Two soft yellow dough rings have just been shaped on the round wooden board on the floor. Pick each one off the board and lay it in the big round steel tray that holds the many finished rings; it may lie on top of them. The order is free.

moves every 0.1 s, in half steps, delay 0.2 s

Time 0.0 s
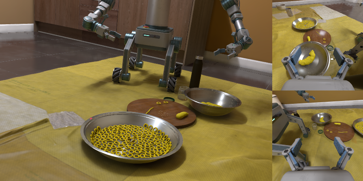C519 R476568695591532474471507405096e449518778 L634573664422537450447502585096e654495742

hold
B502498499
B509492497
R498502501 B518485493
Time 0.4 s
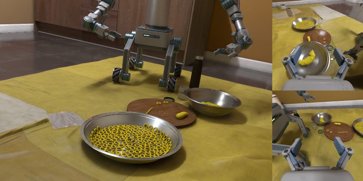C519 R476568695591532474470507405096e449518778 L633573664422537450447502585096e654495742

L497498499 B526477490
B533470487
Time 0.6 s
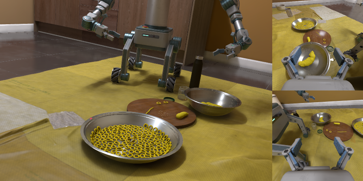C519 R471568693591533473469507405096e445518776 L629573660421537451448502585096e650495738

B540465485
B546461485
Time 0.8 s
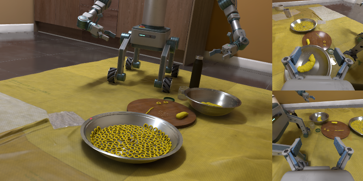C519 R462568690590533471467507406096e437518773 L618573653420536453450502586096e642495731

B549458483
B549456480
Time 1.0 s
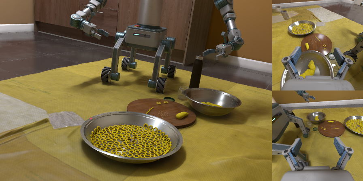C519 R450567684589533469465507406096e427518767 L606573644419536454452502587096e631494722

B550457479
B547461482
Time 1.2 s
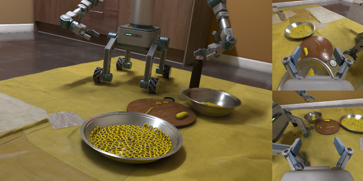C519 R433570678589531467463508408096e414518763 L587571633418538457455503589096e616495710

R507496500 B543466482
B538466485
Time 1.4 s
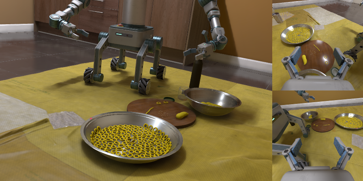C519 R420568673588531464460507409096e403518758 L573571624417537459457503590096e603496699

B532470486
B526477491
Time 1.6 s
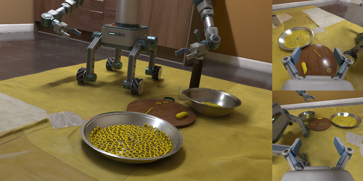C519 R408568669587531462458507410096e394518755 L560571617416537461459503591096e591496690

B517484494
B507491496
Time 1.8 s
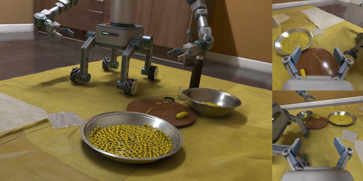C519 R401568666586532461457507410096e388518753 L552572611415537463461502592096e583497684

B503496500
B509498504
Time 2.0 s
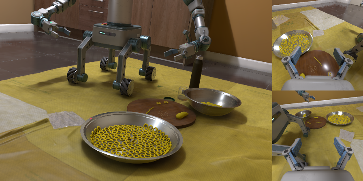C519 R398568665586532460456507410096e385518752 L548573610415537463461502592096e580497682

B521499507
B533499511
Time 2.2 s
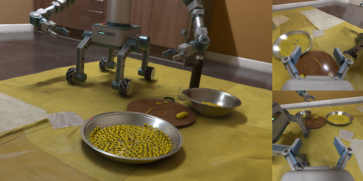C519 R397568664586532461456507410096e383518749 L548572609415537462461503592096e579496681

B544498515
B553498518
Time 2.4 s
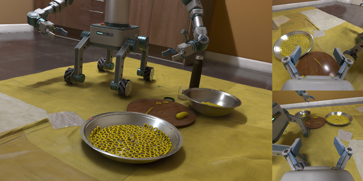C519 R394568657587532462457507410096e380518742 L546572604416537461459503591096e577496677

B560496518
B565494518
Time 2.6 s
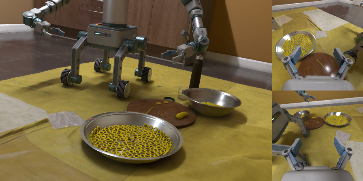C519 R393568644588533464460507409096e375518729 L546573596417537459457502590096e574496670

B566493520
B564492523
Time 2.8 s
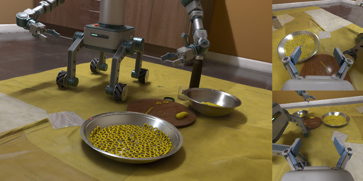C519 R389569629588533467462507408096e369518714 L544574584417537457455502589096e571495661

B563494521
B559497518
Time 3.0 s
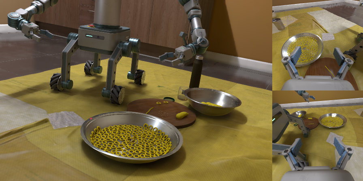C519 R384568614590532470466507406096e362518698 L540572575419537454451503587096e566495652

B553498516
L501502502 B547497515
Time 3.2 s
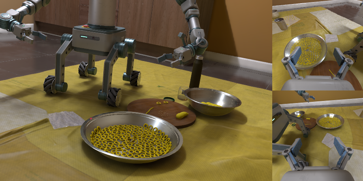C519 R382569599591532472469507405096e357518683 L539572565421537452449502586096e562495643

B539497513
B528497509
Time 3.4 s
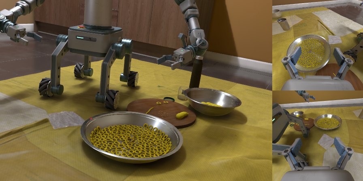C519 R381569587591532475471508405096e354518671 L538572557422538450447502585096e559495635

B516499505
hold
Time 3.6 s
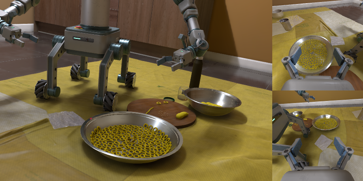C519 R380569580592532476472507404096e352518663 L538572552423537449446502584096e558495630

hold
hold
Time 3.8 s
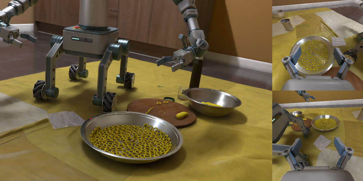C519 R379568579592532476473507404096e351518662 L538572551423537448445503584096e557495629

hold
hold
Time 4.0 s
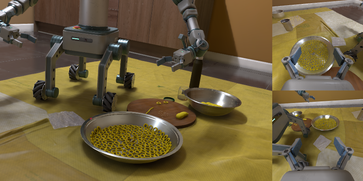C519 R380568579592532476473507404096e351518662 L538572551423537448445503584096e557496629

hold
R502508503 L502510503
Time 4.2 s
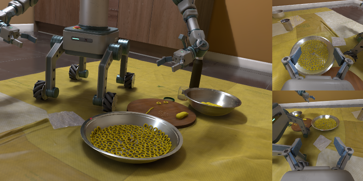C519 R380568579592532476473507404096e351518662 L538572551423537448445502584096e557496629

R501524506502500499500e488514496 L503526505502500499500e494522506
R501536506e481528495 L503540505e492538510
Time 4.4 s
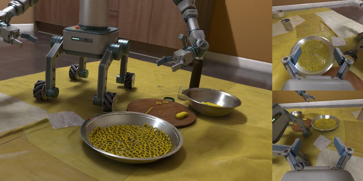C519 R380569579592532476473507404096e352518662 L538573551423537448445502584096e557496629

R501536502e481532495 L501540502e492540507
R500516493498500501500e483520492 L500518493e493528504
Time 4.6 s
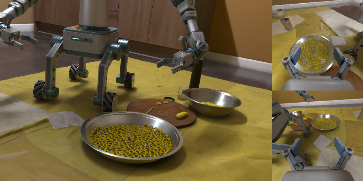C519 R380574580592532477473509404096e350521662 L538578552423538449445502584096e555501630

R499502494e488506491 L500504493497500502500
R499498498498500501500
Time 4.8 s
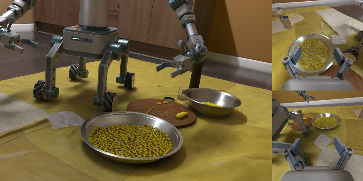C519 R380576579592532477473508404096e348523662 L538580552423538449445502584096e554504630

hold
L501506502
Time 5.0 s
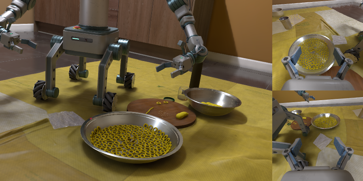C519 R380575579592532476473507404096e347523662 L538579551423537448445503584096e554505630

hold
L503506505502500499500
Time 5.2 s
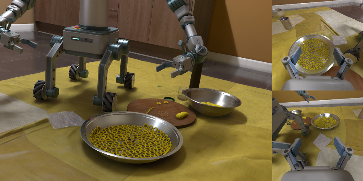C519 R380575579592532476473507404096e347523662 L538579551423537448445503584096e554505630

L506512517502498496500
L507518531505498490500
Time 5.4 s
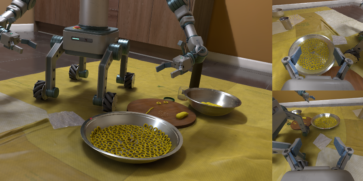C519 R380575579592532476473507404096e347523662 L538579551423537449445502584096e554505630

L509524541511496479500
L511526545514494473500
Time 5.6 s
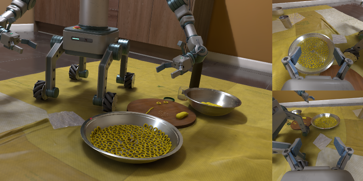C519 R380575579592532476473507404096e347523662 L539581555425541449445503583096e554504633

L512526547516492469500
L513524544516492469500
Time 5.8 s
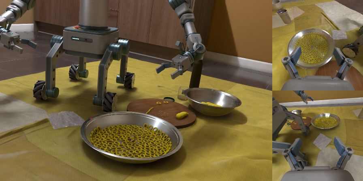C519 R380575579592532476473507404096e347523662 L540584560431552450443504582096e556500638

L514526546516492469500
L513528548518492468500
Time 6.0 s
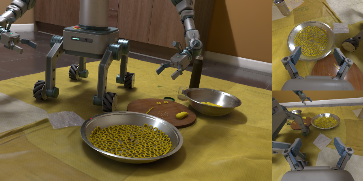C519 R380575579592532476473507404096e347523662 L541586564439563451441506581096e559495643

L512528551518490468500
L513530553518490468500
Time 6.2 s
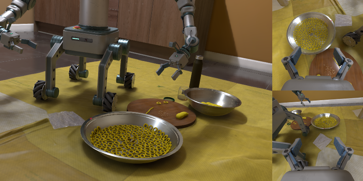C519 R380575579592532476473507404096e347523662 L543589569449573454440508579096e561489645

L514532554519490470500
L513532555517490471500
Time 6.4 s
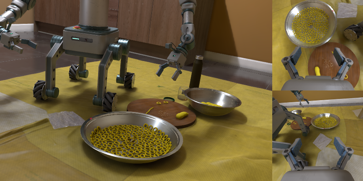C519 R380575579592532476473507404096e347523662 L544592575461581457438510578096e565483645

L512532558516490472500e555440363
L518532564517490471460e537458365
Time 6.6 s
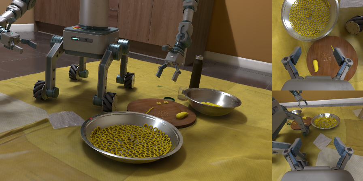C519 R380575579592532476473507404096e347523662 L544595581472588462436512576096e570477637

L531536575521488469460
L531542586521488469460
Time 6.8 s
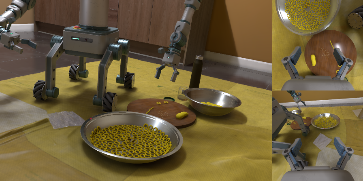C519 R380575579592532476473508404096e347523662 L545598588482592466435515574095e574474624

L527548591521488473460
L523552596521488478476
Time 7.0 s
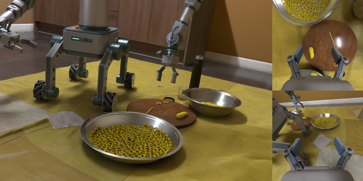C519 R380575579592532476473507404096e347523662 L549602597495596472433517572067e574475619

L519556596520488483500
L518560595519486489500
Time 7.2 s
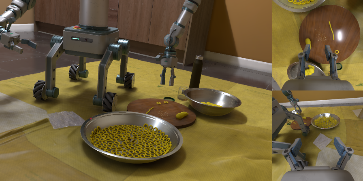C519 R380575579592532476473507404096e347523662 L552607607505598480431518570043e572479621

L516562591517486497500
L515566589514488503500
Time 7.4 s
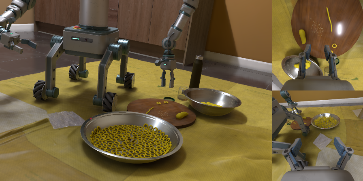C519 R380575579592532476473507404096e347523662 L554614618511599487429517568043e569484624

L513572583512490512500
L512576574511490514500
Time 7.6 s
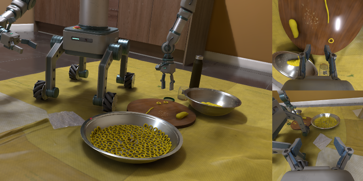C519 R380575579592532476473507404096e347523662 L556620628510599493425512565043e566490629

L511576557508492514500
L508570540503496510500
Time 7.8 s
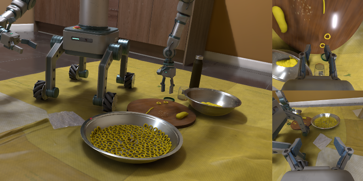C519 R380575579592532476473507404096e347523662 L557628636505600498422505563043e560496634

L506548525503498505500
L503526510
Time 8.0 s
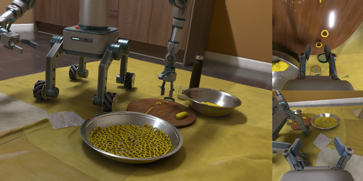C519 R380575579592532476473507404096e347523662 L558636641500600499421501562043e552504639

L504514500
hold
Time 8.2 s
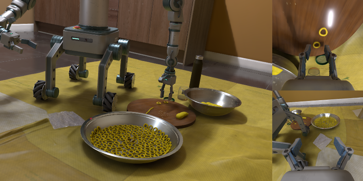C519 R380575579592532476473507404096e347523662 L558638642499600500421499561043e549507639

hold
L503506501
